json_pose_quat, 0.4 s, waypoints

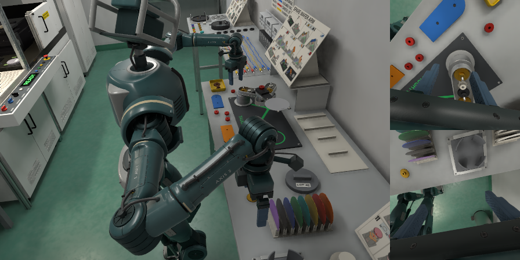R 284 -445 263, 0 0 -100, -1 -100 0, 110. L 438 428 134, 1 0 -100, 83 55 0, 59. Base. Camera 137 -890 837, 4 80 -60, 99 -11 -9
{"right": {"position": [0.284, -0.445, 0.263], "rotation": [0.001, -1.000, 0.003, -0.002], "gripper": 0.110}, "left": {"position": [0.438, 0.428, 0.134], "rotation": [0.003, 0.472, 0.881, 0.000], "gripper": 0.059}, "base": [0.000, 0.000, 0.000]}

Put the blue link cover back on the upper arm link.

{"left": {"position": [0.357, 0.466, 0.071], "rotation": [0.001, 0.684, 0.729, 0.002], "gripper": 0.072}}
